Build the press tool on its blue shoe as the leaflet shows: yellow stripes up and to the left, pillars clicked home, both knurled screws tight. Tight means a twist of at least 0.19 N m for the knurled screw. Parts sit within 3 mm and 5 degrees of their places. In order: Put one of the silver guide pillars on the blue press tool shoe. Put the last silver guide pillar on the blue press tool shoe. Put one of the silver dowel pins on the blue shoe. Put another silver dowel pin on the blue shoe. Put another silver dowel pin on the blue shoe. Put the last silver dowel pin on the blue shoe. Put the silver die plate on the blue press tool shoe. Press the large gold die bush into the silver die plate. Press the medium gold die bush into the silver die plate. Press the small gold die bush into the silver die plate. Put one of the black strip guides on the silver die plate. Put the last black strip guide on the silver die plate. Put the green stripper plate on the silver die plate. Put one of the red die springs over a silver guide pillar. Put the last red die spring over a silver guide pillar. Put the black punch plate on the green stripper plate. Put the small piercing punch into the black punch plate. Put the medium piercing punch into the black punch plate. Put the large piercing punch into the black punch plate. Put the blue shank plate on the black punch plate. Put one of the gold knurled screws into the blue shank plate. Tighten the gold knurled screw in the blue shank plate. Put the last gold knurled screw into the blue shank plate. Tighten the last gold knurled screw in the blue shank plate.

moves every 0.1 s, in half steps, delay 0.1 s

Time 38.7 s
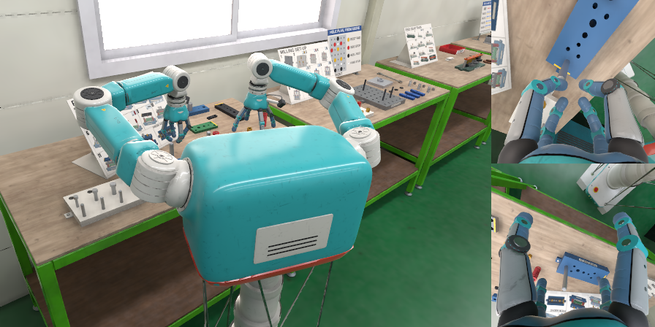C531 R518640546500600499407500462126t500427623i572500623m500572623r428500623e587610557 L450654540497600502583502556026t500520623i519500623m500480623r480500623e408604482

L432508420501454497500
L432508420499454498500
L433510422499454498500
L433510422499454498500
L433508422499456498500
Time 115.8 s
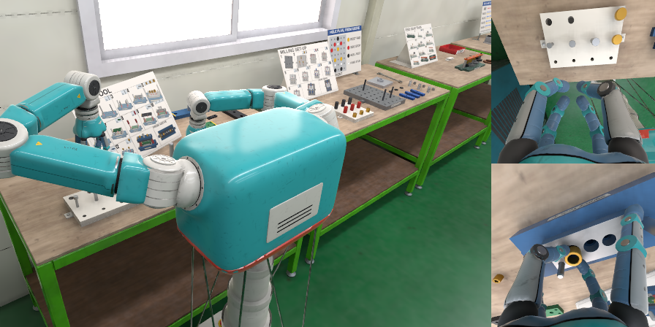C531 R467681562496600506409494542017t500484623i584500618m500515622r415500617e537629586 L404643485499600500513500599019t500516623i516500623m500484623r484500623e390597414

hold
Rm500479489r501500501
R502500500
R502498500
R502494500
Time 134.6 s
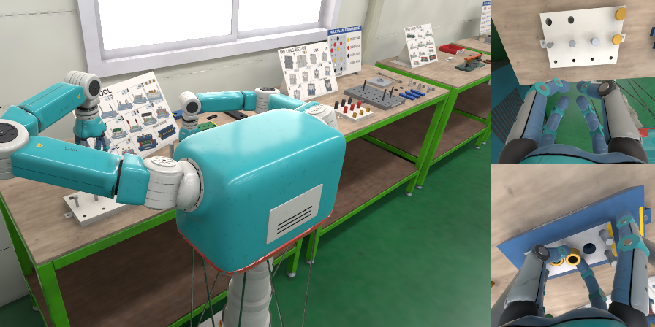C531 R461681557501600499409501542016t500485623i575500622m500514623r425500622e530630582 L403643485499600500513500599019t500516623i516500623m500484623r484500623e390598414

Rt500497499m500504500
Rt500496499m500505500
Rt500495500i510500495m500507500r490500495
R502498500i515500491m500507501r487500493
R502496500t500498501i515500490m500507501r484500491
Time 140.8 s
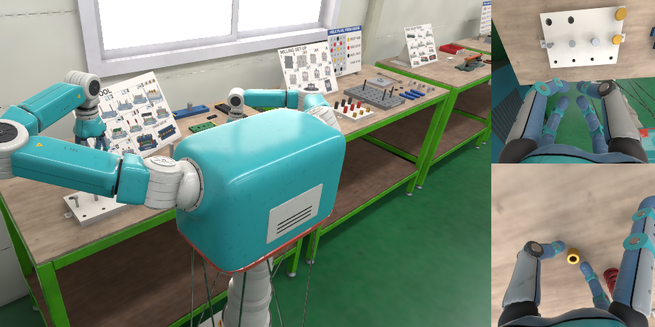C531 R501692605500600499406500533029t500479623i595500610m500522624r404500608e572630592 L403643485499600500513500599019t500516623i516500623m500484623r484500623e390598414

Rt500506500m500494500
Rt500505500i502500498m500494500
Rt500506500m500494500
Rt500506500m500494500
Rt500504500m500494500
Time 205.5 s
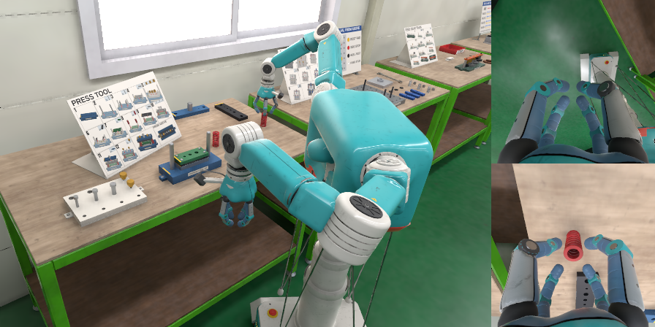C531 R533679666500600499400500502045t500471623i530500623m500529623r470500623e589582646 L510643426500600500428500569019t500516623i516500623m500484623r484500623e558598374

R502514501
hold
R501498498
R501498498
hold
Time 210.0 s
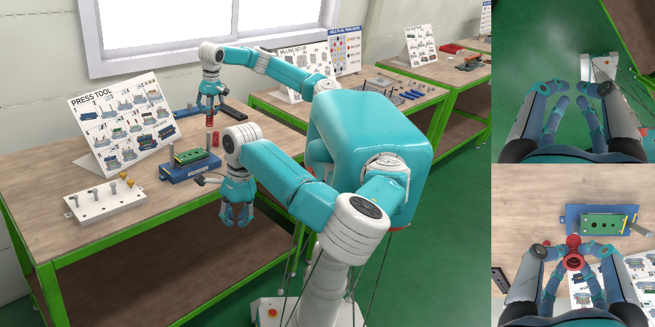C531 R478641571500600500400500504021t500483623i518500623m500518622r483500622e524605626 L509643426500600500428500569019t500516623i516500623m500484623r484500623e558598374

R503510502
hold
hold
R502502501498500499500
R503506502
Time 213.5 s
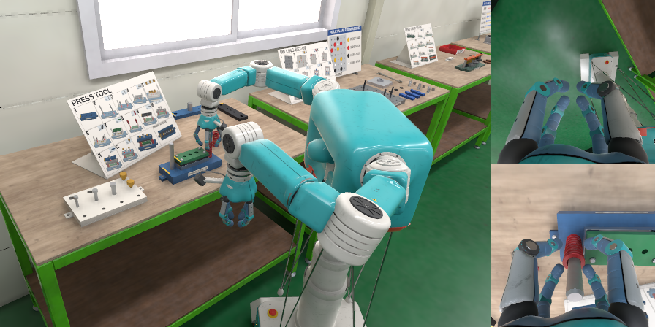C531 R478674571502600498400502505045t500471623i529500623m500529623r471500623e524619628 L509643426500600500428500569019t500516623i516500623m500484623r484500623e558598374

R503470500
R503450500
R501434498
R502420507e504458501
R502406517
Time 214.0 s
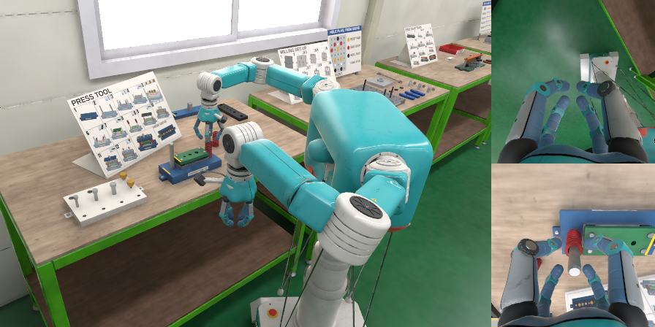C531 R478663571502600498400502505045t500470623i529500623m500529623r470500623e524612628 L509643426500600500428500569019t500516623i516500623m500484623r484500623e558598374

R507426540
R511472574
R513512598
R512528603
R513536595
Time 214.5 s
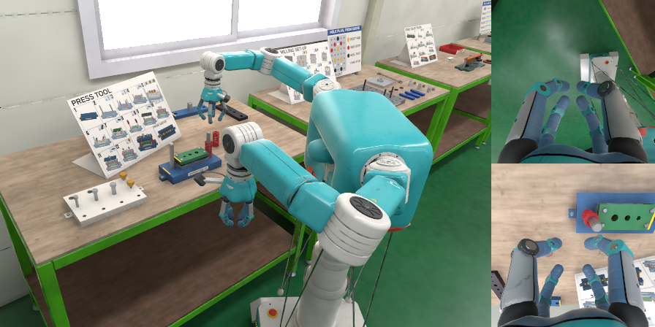C531 R479654589501600498400502505045t500470623i529500623m500529623r470500623e536608638 L509643427500600500428500569019t500516623i516500623m500484623r484500623e558598374

R513540588
R511544569502500501500
R506548545
R503546522
R503542510
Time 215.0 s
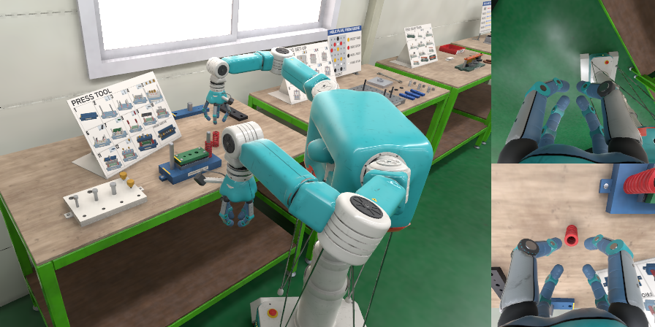C531 R481666607501600499400501505045t500470623i529500623m500529623r470500623e544611644 L510643426500600500428500569019t500516623i516500623m500484623r484500623e558598374

R502530504
R500512500
R501502498
hold
hold
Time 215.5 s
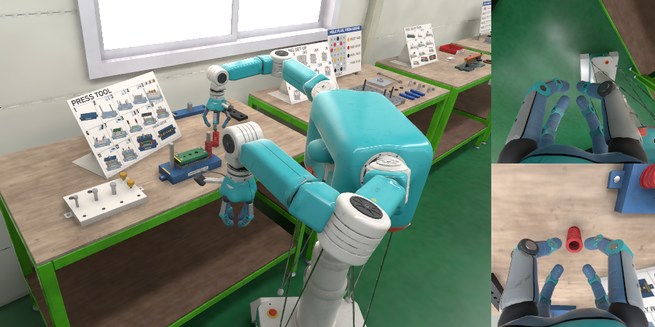C531 R481672608501600499400501505045t500470623i529500623m500529623r470500623e544612645 L509643426500600500428500569019t500516623i516500623m500484623r484500623e558598374

R501510498
R500524497
R500530497
R501530498
R503526500
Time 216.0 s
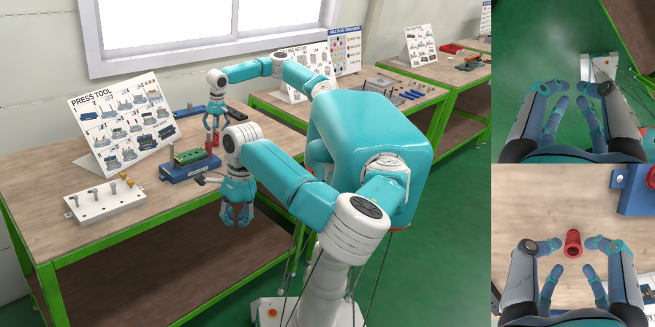C531 R481678607501600499400501505045t500470623i529500623m500529623r470500623e544615644 L509643426500600500428500569019t500516623i516500623m500484623r484500623e558598374

R502522501e498502499
R502512501
R500502500
hold
hold
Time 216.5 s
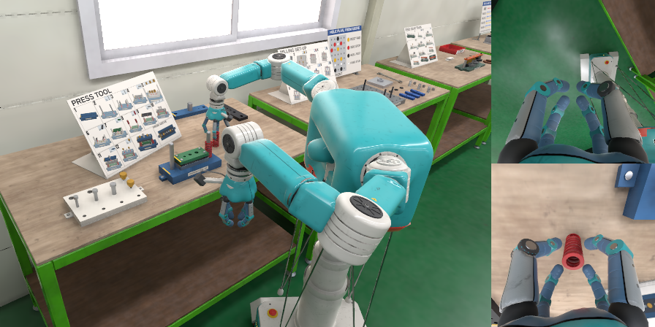C531 R481682607501600499400501505045t500470623i529500623m500529623r470500623e543615644 L509643426500600500428500569019t500516623i516500623m500484623r484500623e558598374

Rt500504500i497500500m500497500r503500500
Rt500505500i496500500r504500500
Rt500505500i496500500m500496500
Rt500505500i496500500m500496500r504500500
Rt500505500i496500500r504500500
Rt500505500i496500500m500496500r504500500
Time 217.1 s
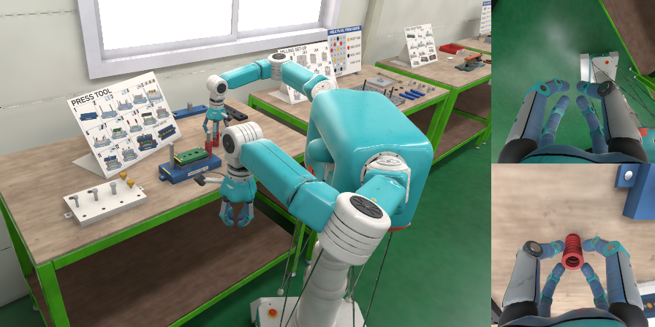C531 R481682607501600499400501505034t500477623i525500623m500525623r474500623e543615644 L510643426500600500428500569019t500516623i516500623m500484623r484500623e558598374

Rt500505500i496500500m500496500r504500500
Rt500505500i496500500r504500500
Rt500505500i496500500m500496500r504500500
Rt500500499i496500500m500496500r504500500
Rt500499499i495500500m500501500r504500500
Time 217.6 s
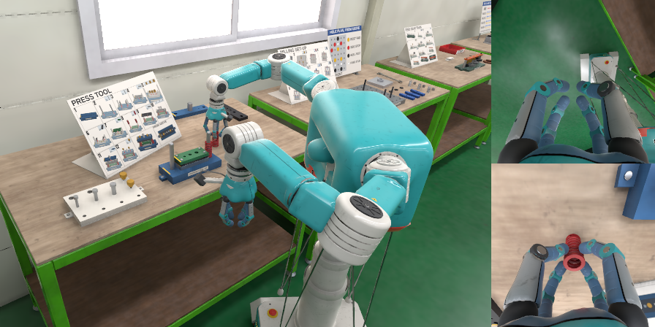C531 R481682607501600499400501505025t500482624i520500623m500521623r480500623e543615644 L510643426500600500428500569019t500516623i516500623m500484623r484500623e558598374

Rt500503499i499500500m500499500r501500500
Rt500512495i487500494m500487494r512500494
Rt500519490i476500485m500475486r524500486
R502496501t500523487i469500479m500468480r530500480
R503480500t500522487m500470481
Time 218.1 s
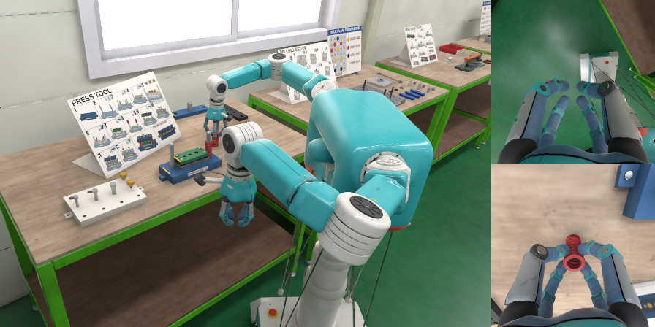C531 R481682607501600499400501505022t500484622i517500622m500520622r482500622e543615644 L509643426500600500428500569019t500516623i516500623m500484623r484500623e558598374

R499462494i471500481
R488452476
R475450453
R464450435
R460450424
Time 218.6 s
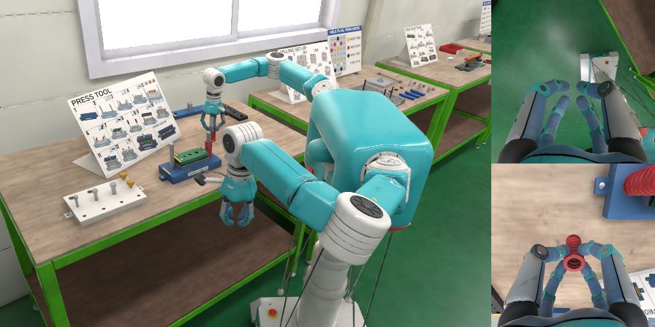C531 R477672600501600499400501505021t500485623i517500622m500520622r482500622e540614642 L510643426500600500428500569019t500516623i516500623m500484623r484500623e558598374

R460450421
R458450420
R458448420
R458450420
R458450420499500502500
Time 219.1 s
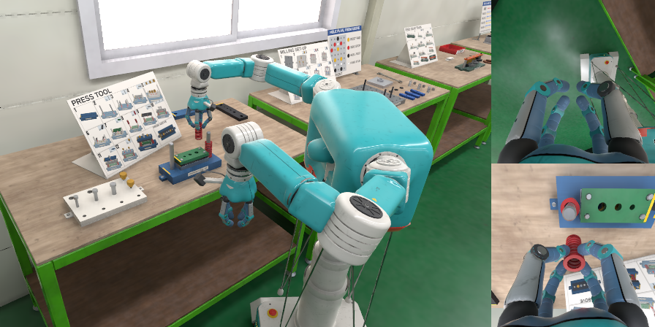C531 R466659578501600499400501505021t500485623i517500622m500520622r482500622e523613627 L509643426500600500428500569019t500516623i516500623m500484623r484500623e558598374

R458450420e452474421
R460448421
R460448421
R460450421
R462456425t500522486i472501481r528501482
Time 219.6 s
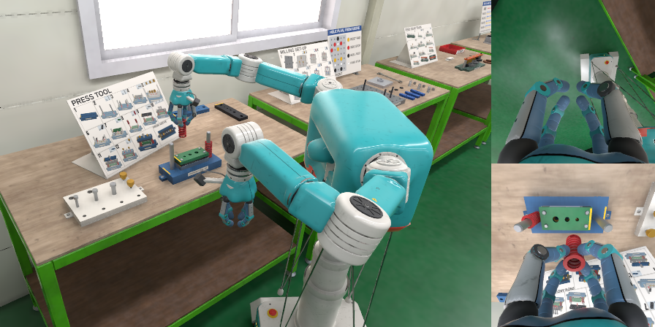C531 R453645554501600499400501505021t500485623i517500622m500520622r482500622e509606599 L509643426500600500428500569019t500516623i516500623m500484623r484500623e558598374

R469468438
R477484455500500500500
R488508476i472501482r528501482
R498522493
R502518501
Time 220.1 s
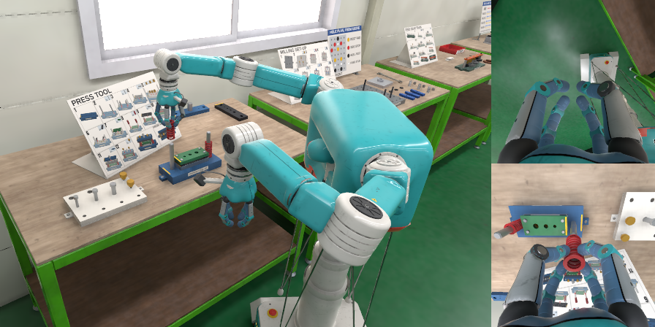C531 R447644544501600499400502505021t500485622i517500622m500520622r482500622e506605584 L509643426500600500428500569019t500516623i516500623m500484623r484500623e558598374

Ri472501482m500470481r528501482
Ri472501482r528501482
Ri472501482r528501482
R502498501i472501482r528501482
R503502500499502502500i472502482r528502482
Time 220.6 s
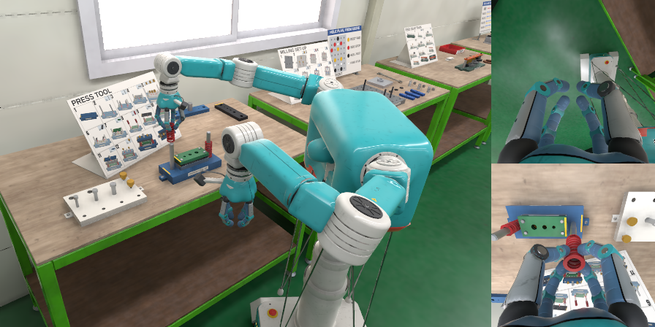C531 R447645544501600499400501505021t500485622i517500622m500520622r482500622e506605585 L509643426500600500428500569019t500516623i516500623m500484623r484500623e558598374

R504504498i472502482r528502482
R506506499500500503500i472502482r528502482
R506506499i472502482r528502482
R503508500i472502482r528502482
R503508500i472502482r528502482
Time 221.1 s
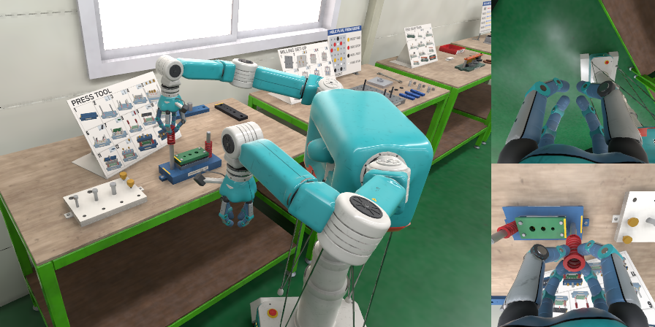C531 R448647543500600499400500505021t500485622i517500622m500520622r482500622e506607587 L509643426500600500428500569019t500516623i516500623m500484623r484500623e558598374

Ri472502482r528502482
Ri472502482r528502482
Ri472502482r528502482
Ri472502482r528502482
R502500501i472502483r528502483
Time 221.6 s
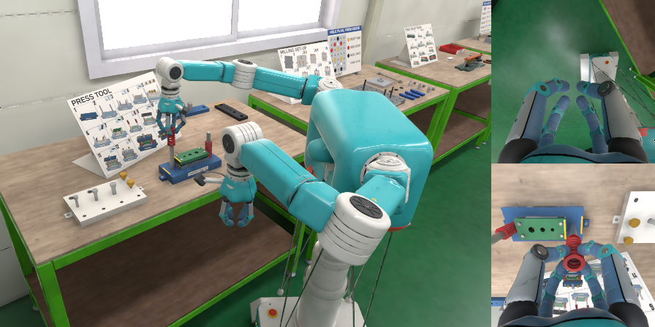C531 R448648543500600499400500505021t500485622i517500622m500520622r482500622e506608587 L509643426500600500428500569019t500516623i516500623m500484623r484500623e558598374

R502516501i472502483r528502483
R503536500i472502483r528502483
R503556500i472502482r528502482
R502566501i472502482r528502482
R502570501i472502482r528502482e498530506
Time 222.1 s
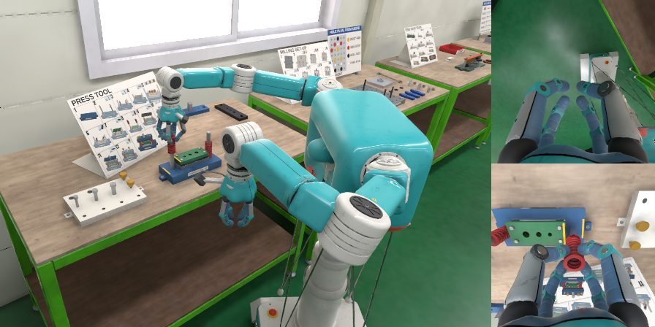C531 R448661544500600499400500505021t500485622i517500622m500520622r482500622e506614589 L509643426500600500428500569019t500516623i516500623m500484623r484500623e558598374

R503566500i472503482r528503482
R503554500t500523485i472503482r528503482
R501538498i472503482r528503482
R502518501i472503482r528503482
Ri472503482r528503482
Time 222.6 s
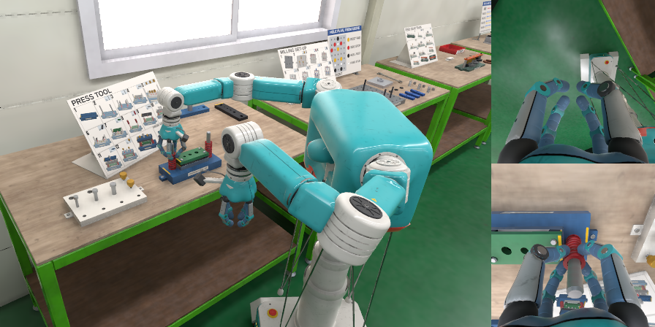C531 R448674543500600499400500505021t500485622i517500622m500520622r482500622e506620589 L509643426500600500428500569019t500516623i516500623m500484623r484500623e558598374

Ri472503482r528503482
Ri472503482r528503482
R503498500t500518490i478502488m500476487r522502488
Rt500506497i492501497m500491497r508501497
Rt500499500i501500500m500501500r499500500
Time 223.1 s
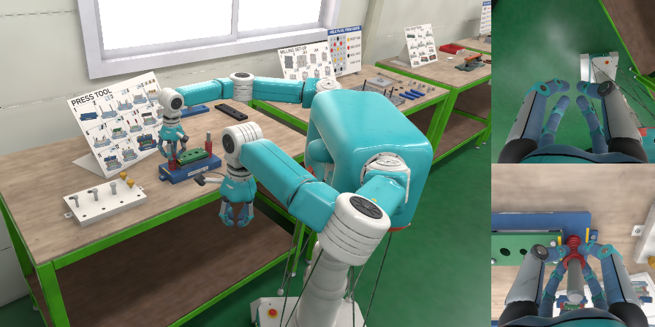C531 R448674543500600499400500505022t500484623i518500623m500520623r482500622e506620589 L509643426500600500428500569019t500516623i516500623m500484623r484500623e558598374

Rt500498500i502500500m500502500r498500500
Rt500497500i503500500m500503500r497500500
Rt500496500i504500500m500504500r496500500
Rt500493500i505500500m500505500r495500500
Rm500503500r497500500
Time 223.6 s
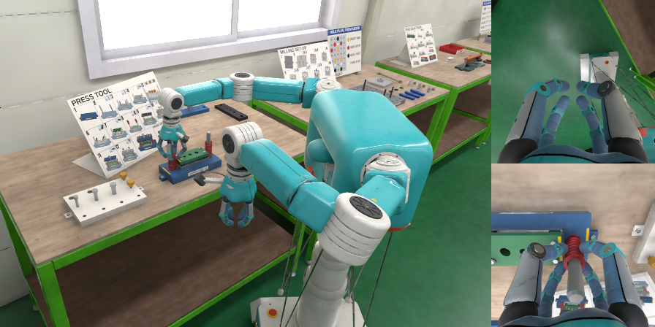C531 R448674544500600499400500505032t500479623i523500623m500525623r477500623e506621589 L509643426500600500428500569019t500516623i516500623m500484623r484500623e558598374

R500496500m500501500r498500500
Rm500499500
R503494500
R503480500
R502462501
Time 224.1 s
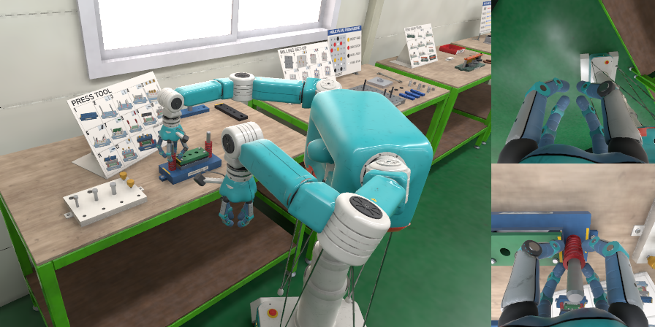C531 R448673543500600499400500505037t500475623i525500623m500525623r475500623e506620589 L509643426500600500428500569019t500516623i516500623m500484623r484500623e558598374

R502446501
R503436500
R501426498
R500420500
R502432501
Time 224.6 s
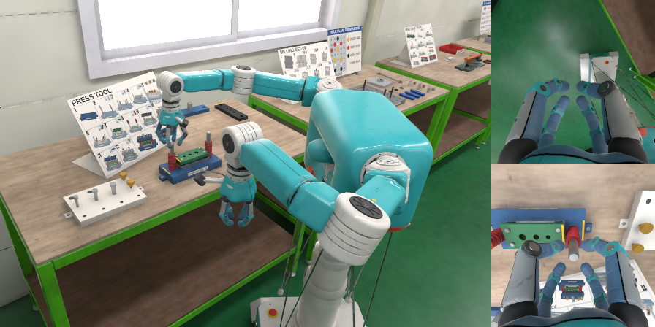C531 R448658543500600498400500505037t500475623i525500623m500525623r475500623e506613588 L509643426500600500428500569019t500516623i516500623m500484623r484500623e558598374

R502452501
R502474501
hold
R503496500
hold
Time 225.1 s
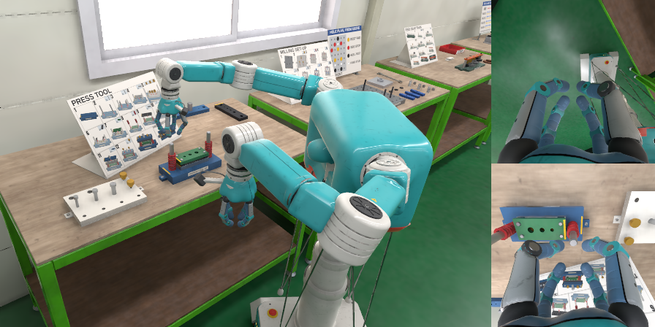C531 R448649543500600499400500505037t500475623i525500623m500525623r475500623e506608587 L509643426500600500428500569019t500516623i516500623m500484623r484500623e558598374

B501500500
B508500498
B519500496
B523500493
B517500494
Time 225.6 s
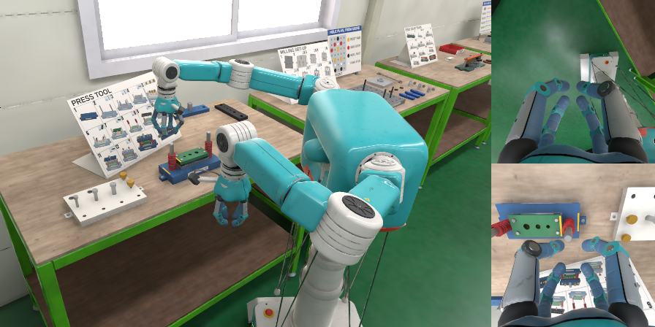C531 R441649544500600499400500506037t500475623i525500623m500525623r475500623e500608587 L502643426500600500428500570019t500516623i516500623m500484623r484500623e550598373

hold
hold
hold
hold
hold
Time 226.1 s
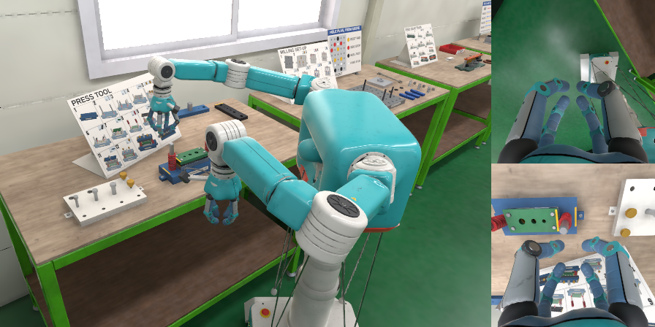C531 R440649545500600499400500507037t500475623i525500623m500525623r475500623e499608587 L500643427500600500429500570019t500516623i516500623m500484623r484500623e548598373

hold
hold
hold
hold
hold
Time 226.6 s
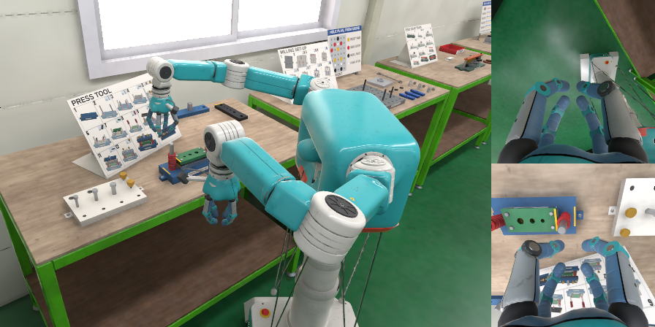C531 R440649545500600499400500507037t500475623i525500623m500525623r475500623e499608587 L500643427500600500429500570019t500516623i516500623m500484623r484500623e548598373

R512500521500506500500t500491500i509500500m500509500r491500500 B500500500
R520506547500514500500t500483500i517500500m500517500r482500500
R526514572500520500500t500476500i524500500m500525500r475500500
R531518586500524500500t500475500i526500500m500526500r474500500
R536518592500528500500r481500500
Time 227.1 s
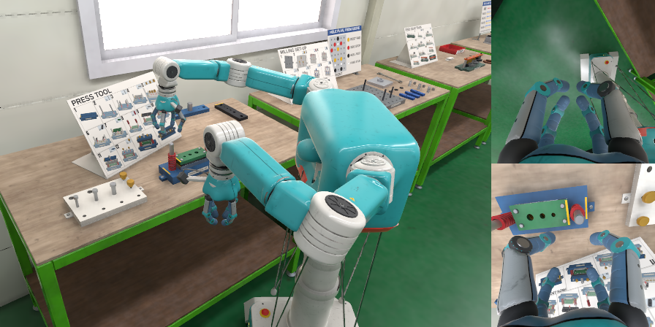C531 R445652559499600499402500520082t500452623i546500624m500547623r453500623e503611603 L500643427500600500429500570019t500516623i516500623m500484623r484500623e548598373

R540518597500528500500
R539520601500530500500e549506589
R539520601500530497500e552504581
R539520599500528497500e555504573
R537520597500528500500e557502567
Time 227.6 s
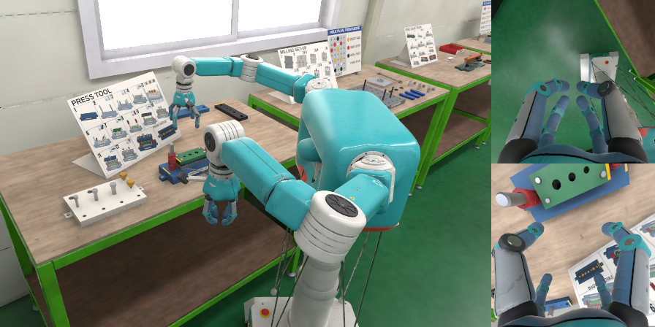C531 R455659586500600498411501546101t500443623i557500623m500557623r443500623e516613626 L500643427500600500429500570019t500516623i516500623m500484623r484500623e548598373

R538520600500530500500e561498563
R539520599501528498500e559494554 L502496501
R537518597501528498500
R537520597500530500500
R537520597500528500500
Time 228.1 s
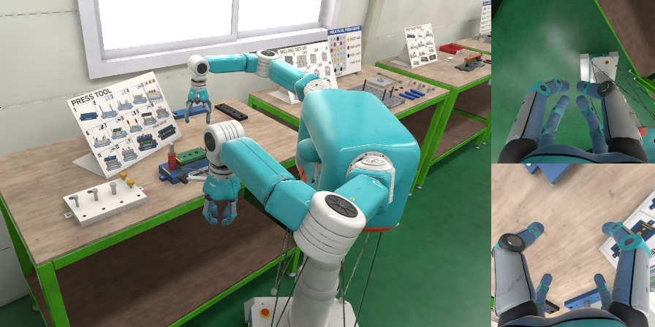C531 R464665613500600499428501569101t500443623i557500623m500557623r443500623e532612641 L500643427500600500429500570019t500516623i516500623m500484623r484500623e548598373

R538520600500528500500
R537520600500530500500
R539520599501530498500
R539518599501528498500
R537520597500528500500
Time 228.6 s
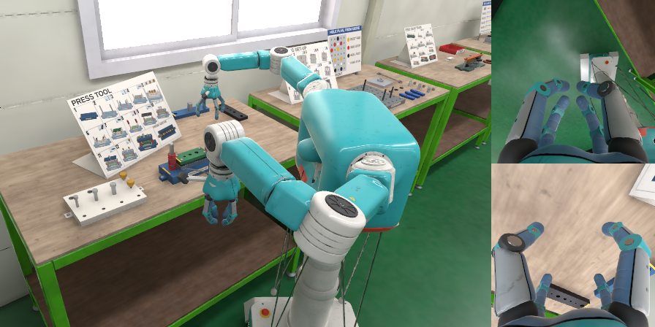C531 R474671640500600499449501586101t500443623i557500623m500557623r443500623e546609648 L500643427500600500429500570019t500516623i516500623m500484623r484500623e548598373

R537520597500528500500
R537520600500528500500
R537520597500530500500
R537520597500530500500
R537520600501528498500
